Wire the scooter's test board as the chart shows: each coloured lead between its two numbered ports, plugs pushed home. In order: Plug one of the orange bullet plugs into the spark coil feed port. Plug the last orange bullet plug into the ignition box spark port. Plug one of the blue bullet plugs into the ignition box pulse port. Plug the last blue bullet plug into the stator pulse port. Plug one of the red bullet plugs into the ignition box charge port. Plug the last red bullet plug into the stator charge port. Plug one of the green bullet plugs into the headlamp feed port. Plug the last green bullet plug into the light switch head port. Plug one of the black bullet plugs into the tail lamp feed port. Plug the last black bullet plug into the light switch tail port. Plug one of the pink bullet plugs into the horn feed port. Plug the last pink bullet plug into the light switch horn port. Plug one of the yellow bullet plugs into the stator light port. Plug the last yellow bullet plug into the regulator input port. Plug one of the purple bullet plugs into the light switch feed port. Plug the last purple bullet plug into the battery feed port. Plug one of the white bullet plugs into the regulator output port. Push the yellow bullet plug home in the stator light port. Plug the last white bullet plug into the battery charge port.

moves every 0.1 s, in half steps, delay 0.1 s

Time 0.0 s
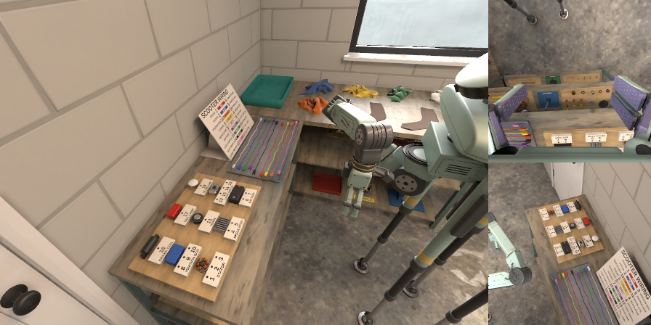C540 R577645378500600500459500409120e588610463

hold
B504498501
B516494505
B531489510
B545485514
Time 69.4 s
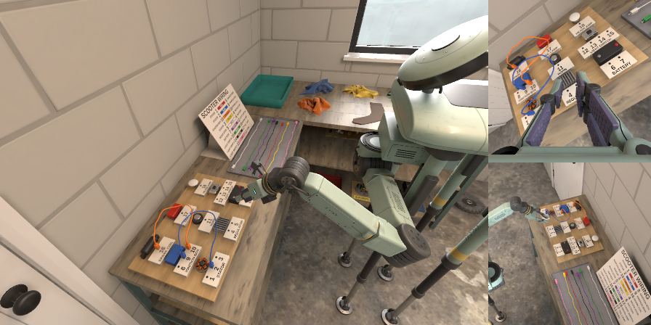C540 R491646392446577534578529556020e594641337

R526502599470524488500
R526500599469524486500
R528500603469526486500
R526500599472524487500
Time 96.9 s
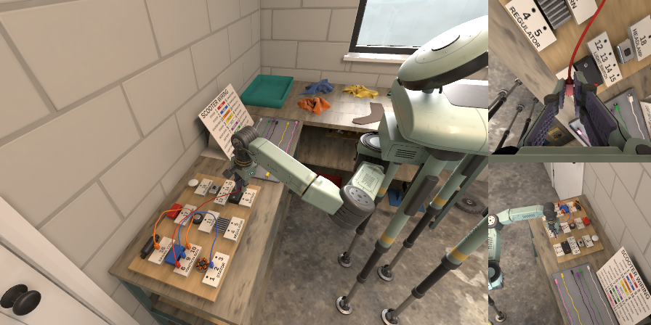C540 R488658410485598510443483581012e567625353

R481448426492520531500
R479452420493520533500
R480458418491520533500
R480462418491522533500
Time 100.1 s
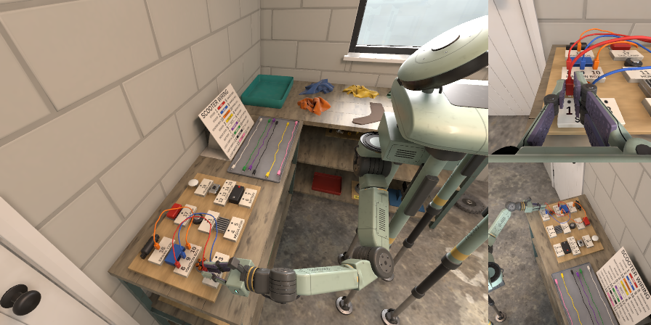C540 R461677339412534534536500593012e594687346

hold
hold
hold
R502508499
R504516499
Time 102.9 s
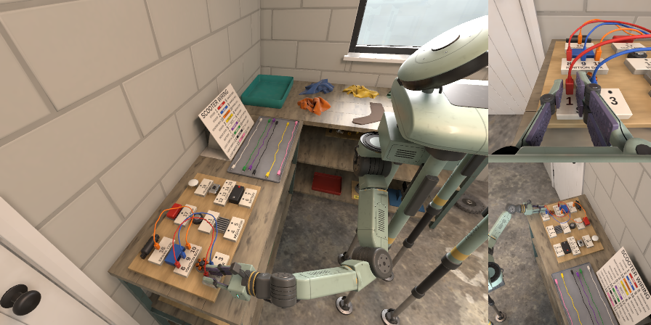C540 R461683339412534534536500593020e596691347

R549472484
R560452484
R555428494496502500500
R543410507490508497500
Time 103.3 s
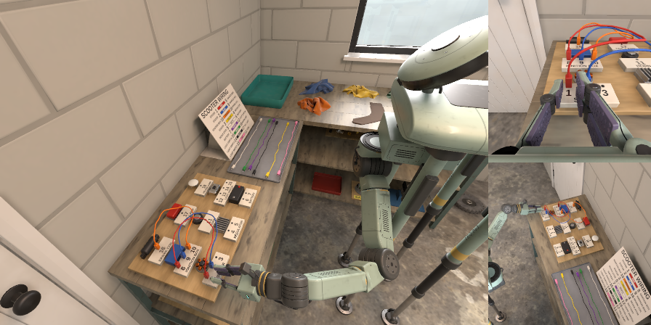C540 R472676336412534533536500593020e604689345

R525402527485514493500
R513400542479518489500
R508408563472522487500
R508422580469524486500
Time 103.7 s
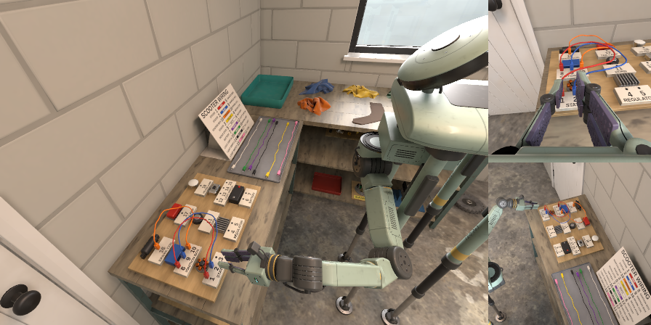C540 R476659340417541536543508590020e603678340

R510444595469524486500
R510464603472524487500
R513482608472524487500
R513490617469524486500
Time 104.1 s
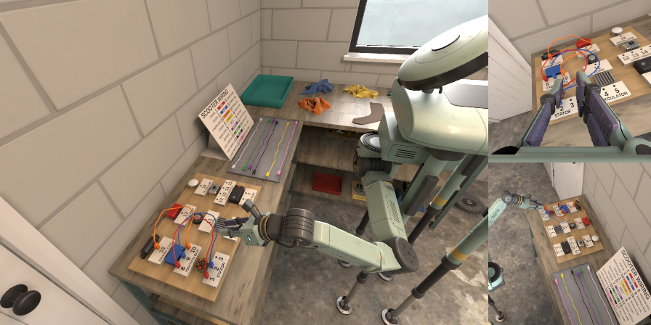C540 R479646361429559539560522576020e596659337

R512498617469524486500
R513502615471524485500
R513502615471524485500
R513500617470524488500
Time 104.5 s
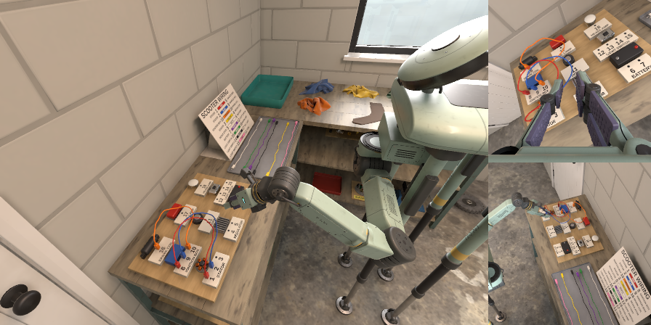C540 R481646385442574535575530559020e588646339

R513500617470524488500
R513502615471524485500
R512502613471522485500
R513500615471524485500
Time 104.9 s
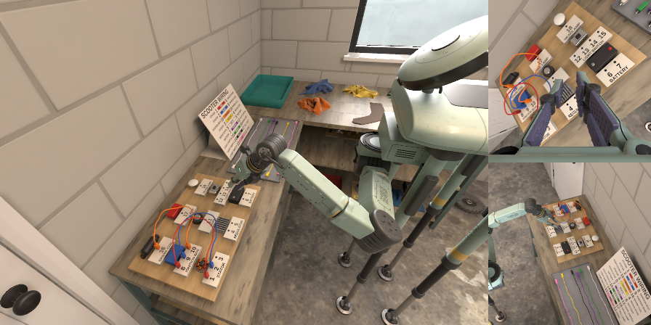C540 R484646409455585526586533539020e574632346

R513500617469524486500
R513500615470524488500
R514502612472522487500
R513502615471524485500e422452599
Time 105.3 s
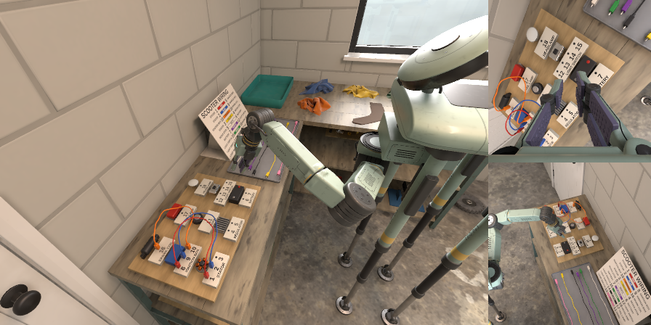C540 R486646433467594513594530517020e558619362

R512508613469524486500
R512514613470524488500
R514528606472522487500
R512542602472522487500
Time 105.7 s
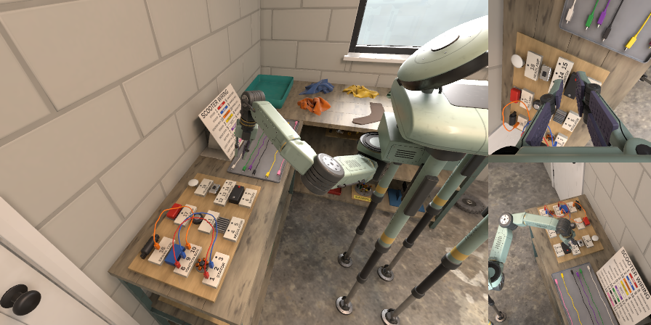C540 R488648453477597499597523498020e547612379

R510562590470524488500
R508576580470524488500
R507586566472522489500
R505586554475520490500
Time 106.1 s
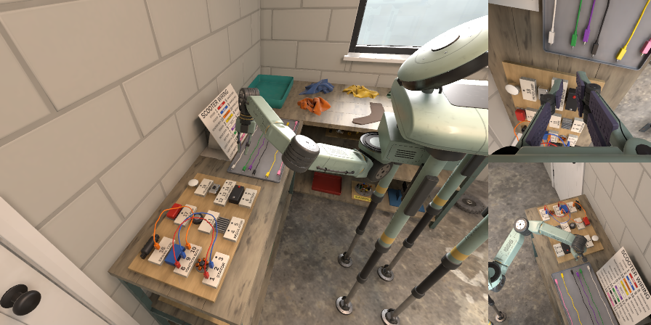C540 R491662474486597479597509476020e535614407

R504576539482516492500
R505562530487510494500
R503542518495506498500
R503528514
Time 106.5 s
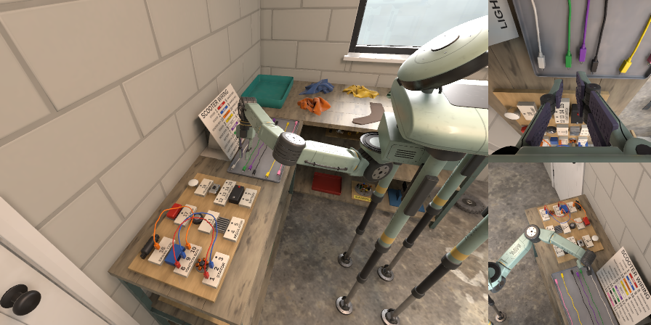C540 R491675481489594468594500466020e531619416

R500512506
R499502503500500500500
hold
R500500500
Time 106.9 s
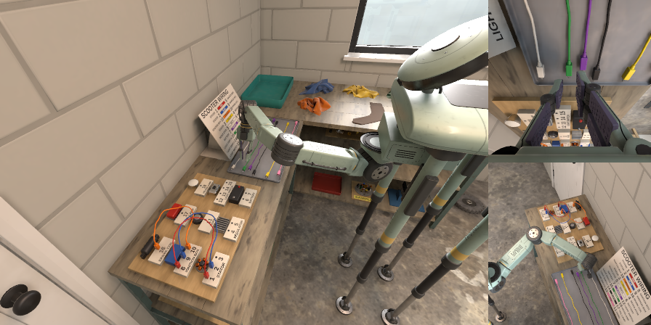C540 R492679483489594468594499465020e530621418

R500502500
R499512498
R497526499
R496540500
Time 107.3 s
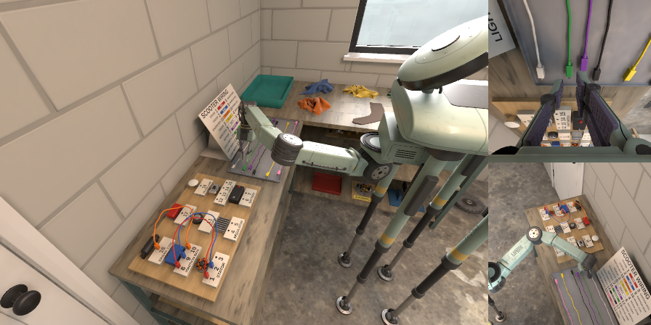C540 R491681483489594468594499465020e530622418

R496548501501498502500
R498544501
R500532500
R500520500
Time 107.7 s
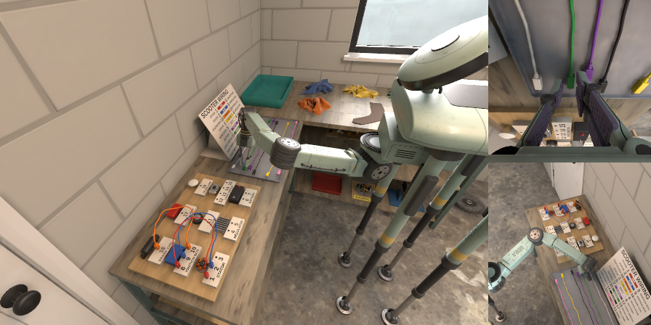C540 R491689483488594468594500466020e529625418

R500512500
hold
R500502500502500499492
R502498499
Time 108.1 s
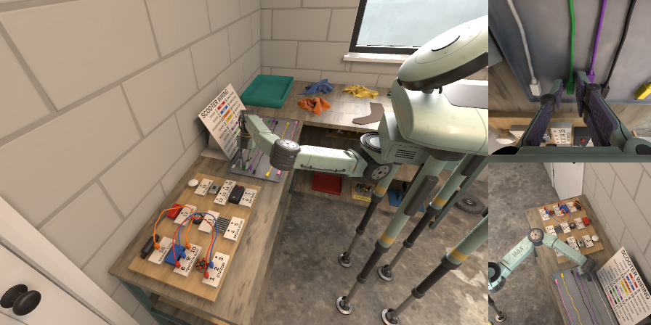C540 R491691483488594468594500466020e529627418

R504500499
R504500499
R502500499500500500497
hold
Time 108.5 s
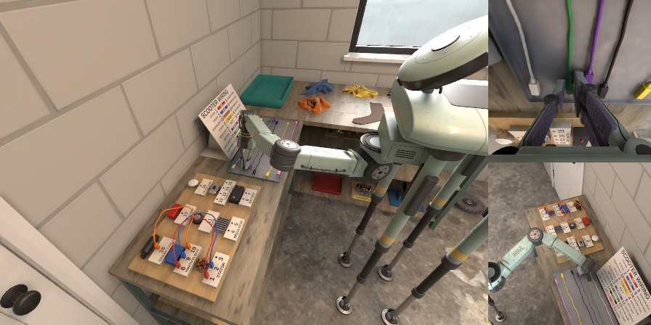C540 R492691483488594469594500466013e529626417

R500500500500500500494
hold
hold
hold
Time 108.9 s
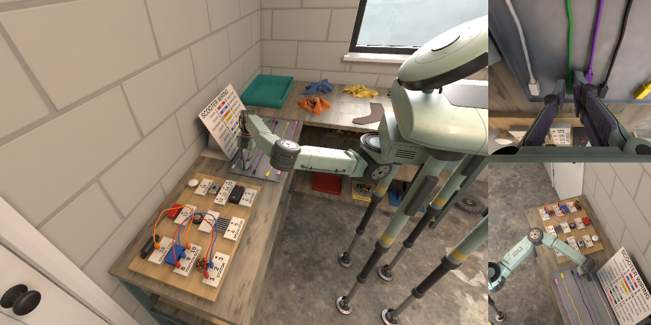C540 R491691483488594469594500466012e529626417

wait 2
R499486498
R497470497504498500500
R493448492512494504500
R488436485521488505500
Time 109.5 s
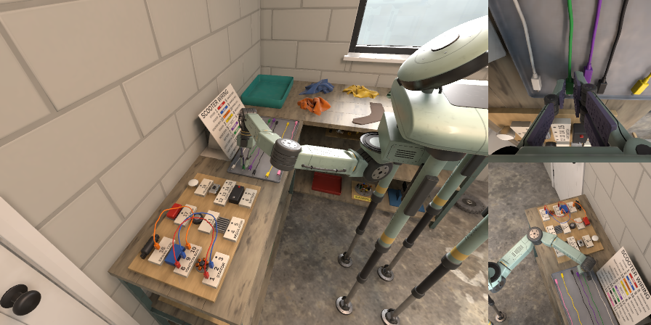C540 R491686482488595472595503467012e530624414

R481430477527484505500
R475430473532482505500
R471432468533482507500
R470436466533480509500e522500426
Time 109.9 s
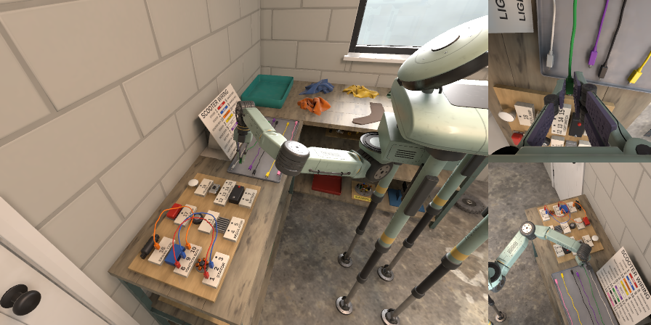C540 R487673478486598488597511479012e533620405

R468438465535480508500
R465442464535480508500
R465444462533482509500
R465446462533482507500
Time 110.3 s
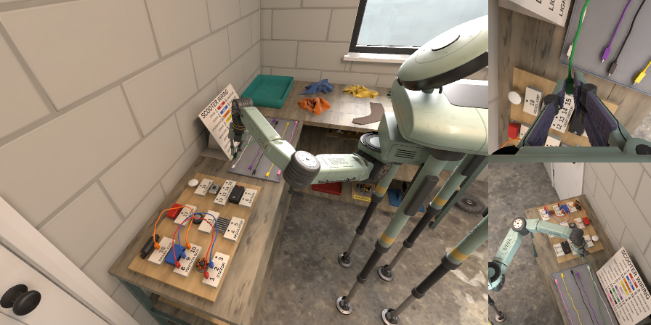C540 R479659469479597512598521499012e539621387

R464448460533482507500
R463450458535480508500
R461452457535480508500
R460458455533482509500
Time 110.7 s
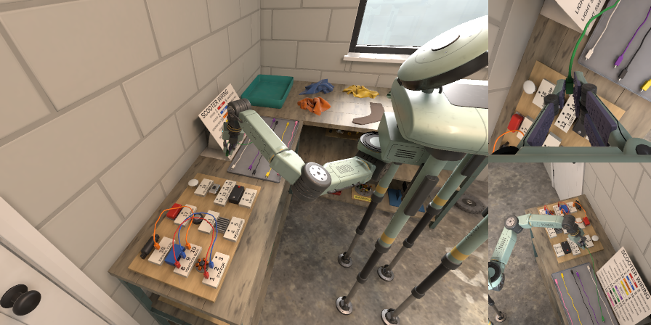C540 R473650462472591530596524515012e543624379

R457464452533482509500
R454470451533482509500
R451478450533482507500
R451490448535480508500
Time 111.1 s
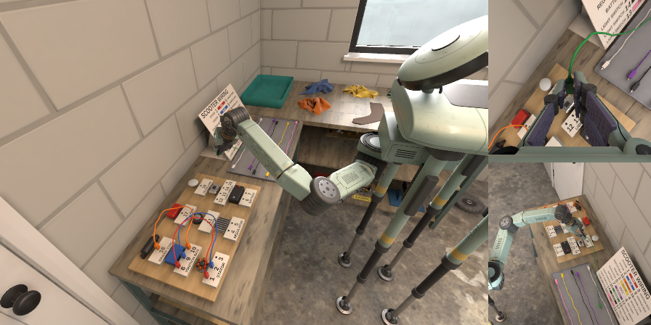C540 R462642451461579548590524535012e548632368

R453506449535480508500
R453518449533480509500
R460534455533480509500
R468550465533480509500
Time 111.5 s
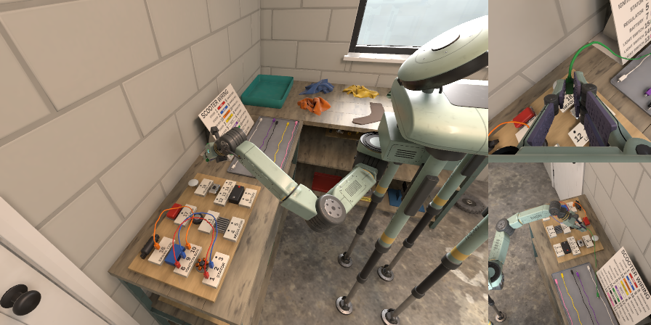C540 R453645440449563559583518553012e553645360

R478564474535482508500
R487572481535482508500
R493576492533482507500
R496578500531482508500
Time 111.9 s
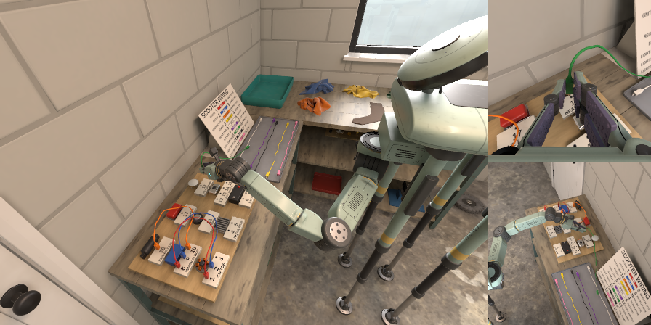C540 R450659436438545564574508567012e560666356

R489576510524486506500
R481574518517490505500
R472558528509496501500
R469544531
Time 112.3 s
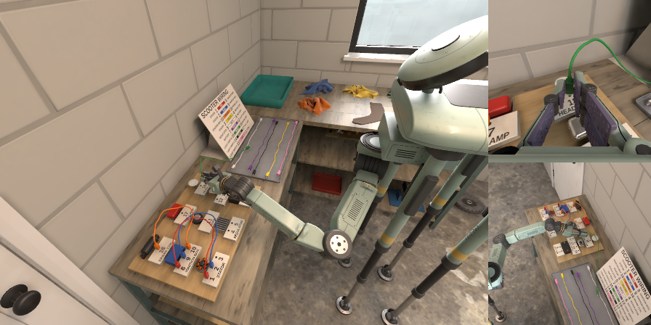C540 R446673440432534565569501572012e563680359

R475522524
R483510517
hold
R497500503
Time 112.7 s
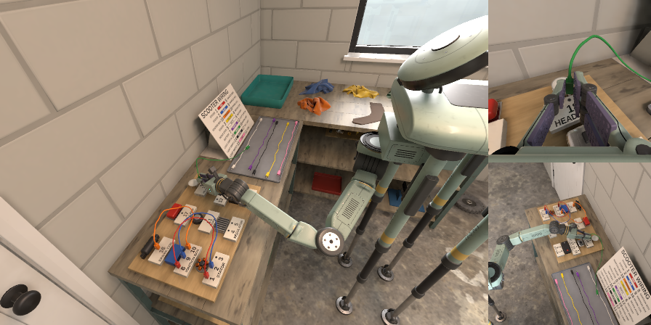C540 R442677444432534565569500572012e560681362

hold
hold
R501508497501500502500
R503516497
R501522497
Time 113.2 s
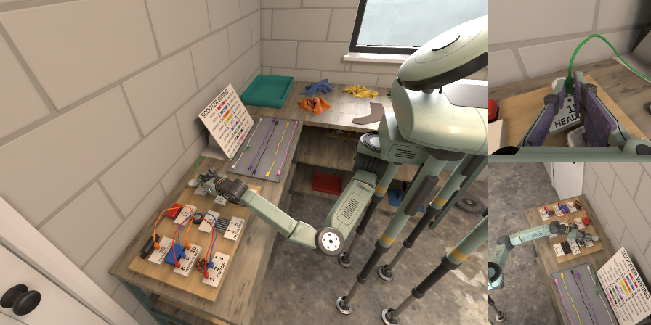C540 R442678443431533565569501573012e561682362

R500522500
R500524500
R500524500
R500526500
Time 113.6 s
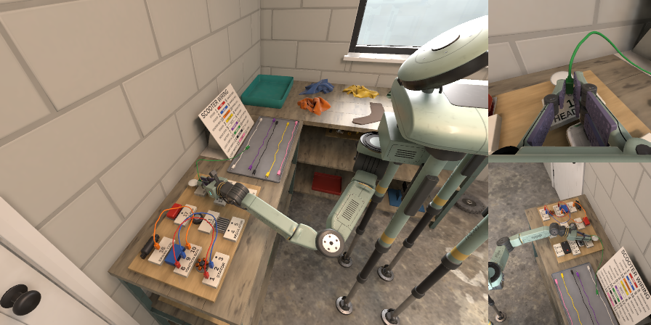C540 R442682443431532565569501573012e562685362

R500530500499500498500
R498528501
hold
R499506503
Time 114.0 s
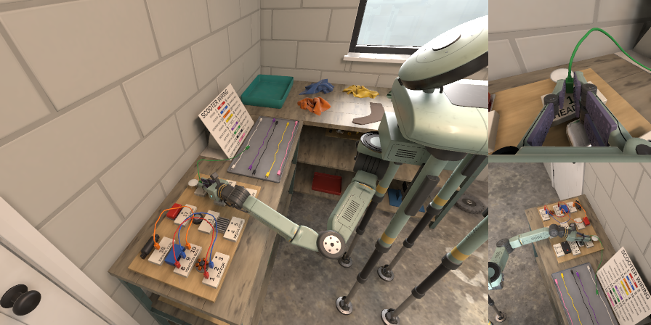C540 R442684443431531565569501573012e563687363

R499496503
R501494502
R500494500
hold
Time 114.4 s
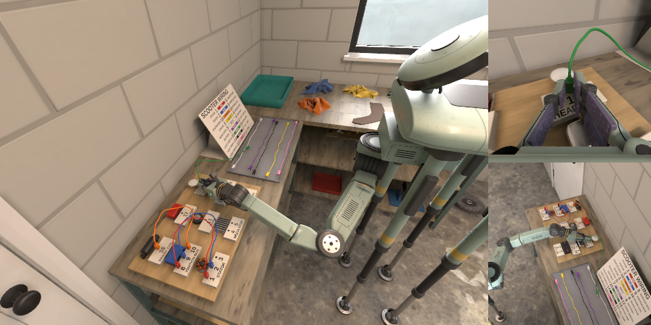C540 R442683443431534565569501573012e562685362

hold
hold
R500498500503500501510
R500500500503500501508
hold
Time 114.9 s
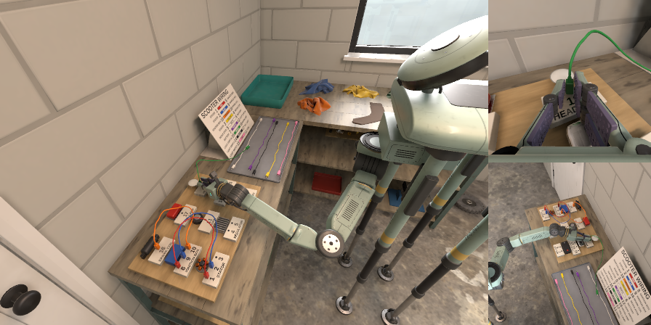C540 R442683443431533565569501572020e562685363

R500506500
hold
hold
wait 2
R509496490
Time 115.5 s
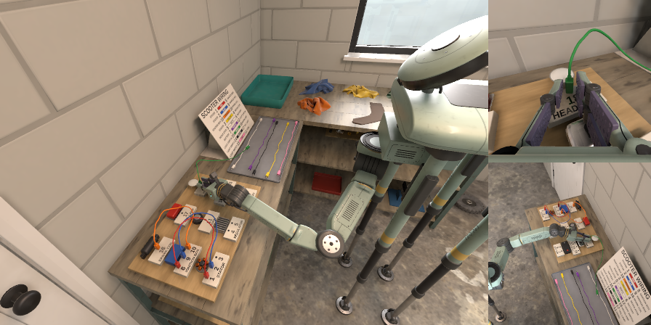C540 R442683443431533565569500573020e562686363

R520488480
R537474467
R548458463
R549438471500498496500
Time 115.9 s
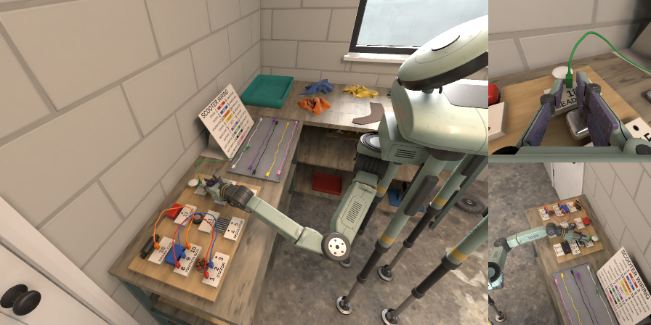C540 R449679437431533565569501573020e568685358

R540426487501494491500
R527422505501488485500
R516424515501484478500
R511428524502480471500
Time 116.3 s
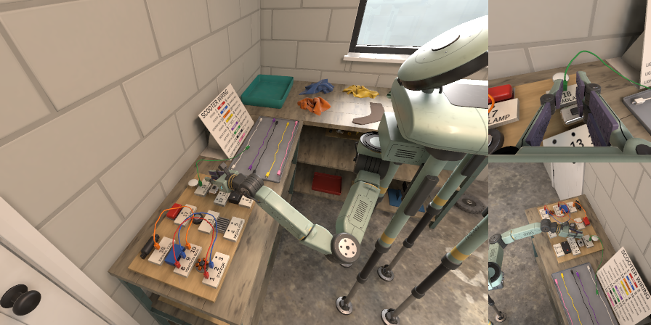C540 R455663437430539559562493578020e567673353

R511438530503478469500
R516446537503478469500
R520452542503478469500
R523460549502476470500
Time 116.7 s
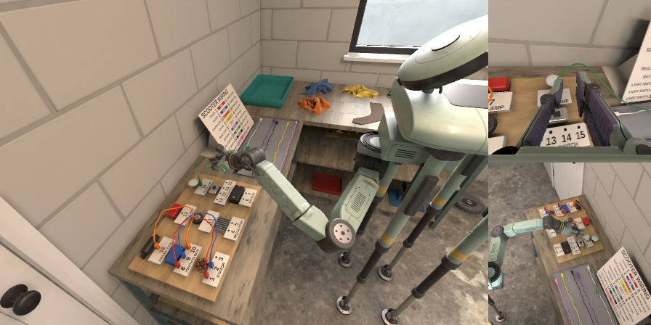C540 R459652444432554550546479586020e559656355

R522468554502476470500
R527476560503476467500
R527484560503476467500
R528490564503478469500
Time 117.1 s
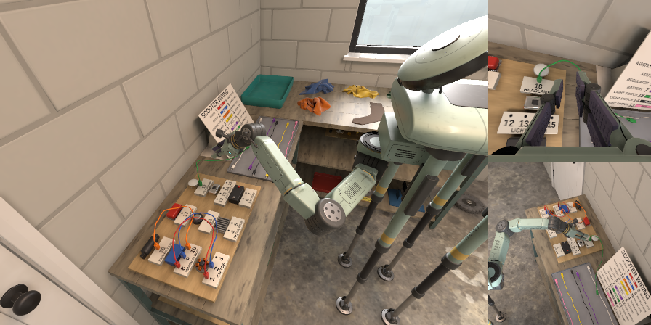C540 R463647454437566541528470591020e552645361

R528496564503478469500
R530504564503476467500
R530508564501476468500
R531510565502478470500
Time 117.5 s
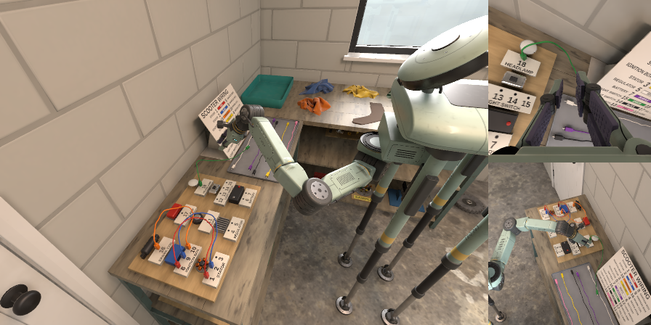C540 R469646467447578532505465593020e543634373

R529512566503478469500
R527518562503478469500
R529522560503478469500
R529526560503476469500
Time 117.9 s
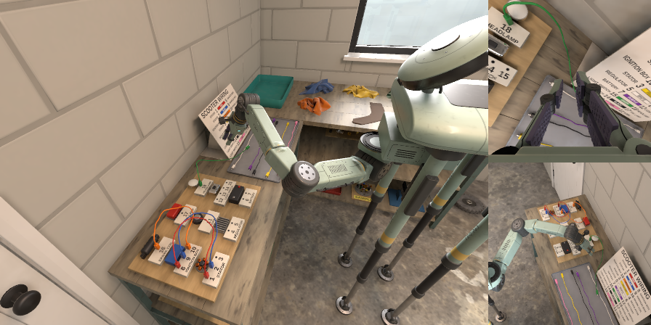C540 R475649480461588527482464592020e537628387

R526528559502476470500
R526532559502478470500
R527534556503478469500
R527538554503478469500e480522561
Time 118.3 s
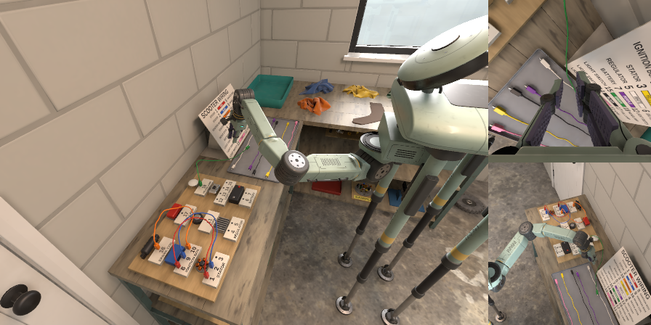C540 R481656494480595523457470585020e531628403

R525538555503476469500
R525542555503476469500
R524542553503478469500
R525542550503478469500
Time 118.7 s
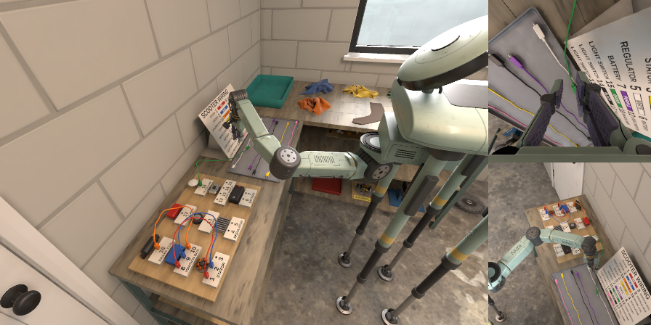C540 R485664504495597523440479577020e528632412

R526542552503478469500
R524542553502478470500
R524542553502480471500
R522538547502484478500
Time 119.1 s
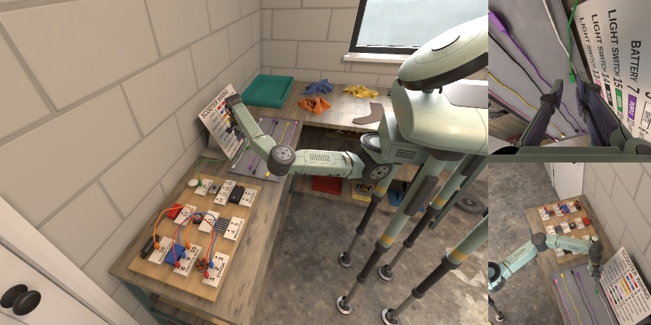C540 R491673516515596525424495565020e526639425

R520532542503488486500
R514522531502492493500
R508516521
hold
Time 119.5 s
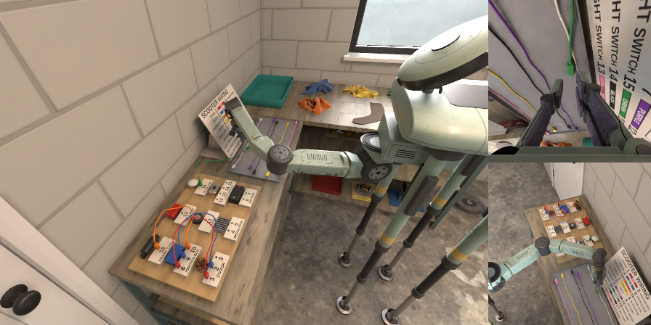C540 R494679523520594527420500560020e526642430

R501502502500500500500
hold
hold
R498512501
R496526501500498500500
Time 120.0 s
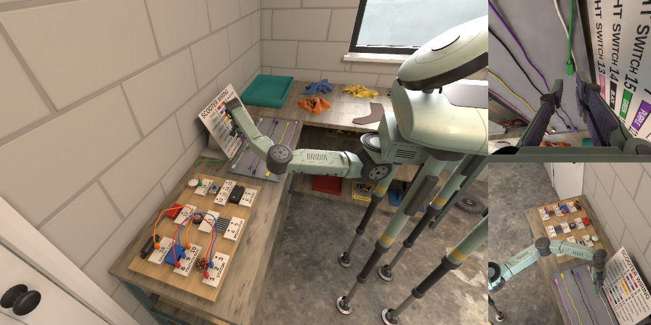C540 R494679523520594527420500560020e526642430

R496540501500496500500
R496546501500496500500
R498542501
R500532500500498500500
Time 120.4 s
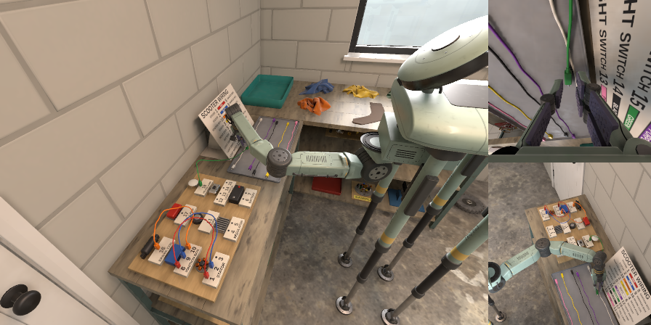C540 R493687523520594528419500559020e526646429

R500520500
R500512500
hold
R500502500500500500492
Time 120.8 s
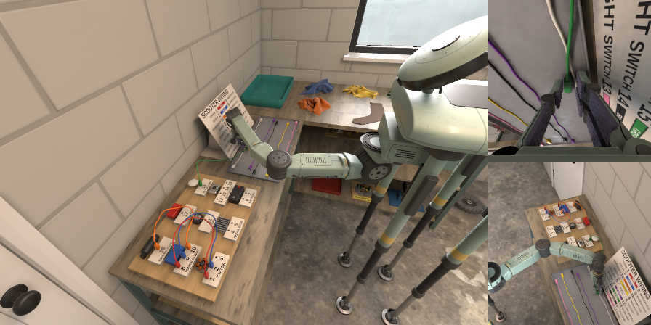C540 R494691523520594528419500558020e526648429

R501500497
R503500497500500500487
hold
hold
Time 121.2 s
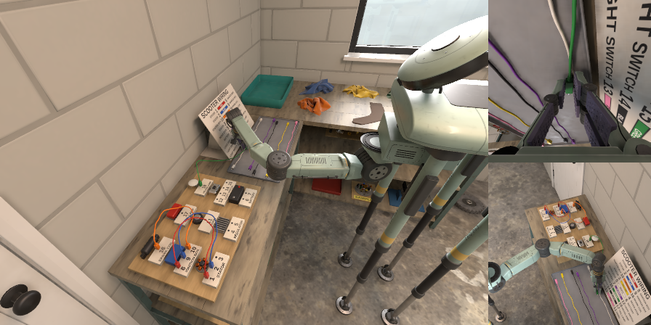C540 R494691523519594528419500558013e526648428

hold
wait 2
R499486496499502503500
R497470491500504504500
R493450481498508511500
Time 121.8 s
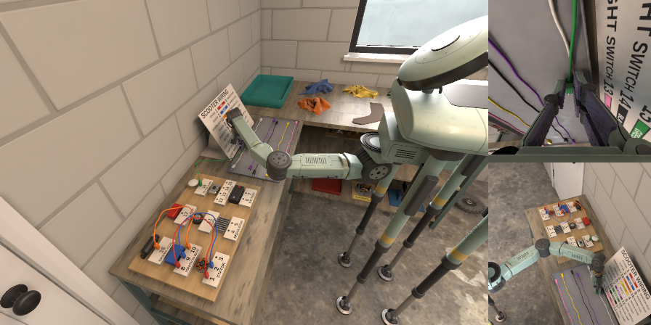C540 R494689522519594527419499559012e526647428

R490440472498514518500
R489434464498520524500
R489436459498522529500
R490438455497524531500e507464455
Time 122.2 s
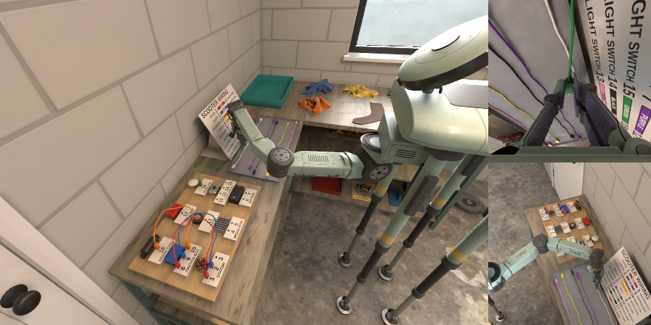C540 R492677516508596525427489567012e526638421

R490440450497524533500e507470450
R491444448497524531500e511474443
R491446448498524530500e513470442
R491448448497524531500
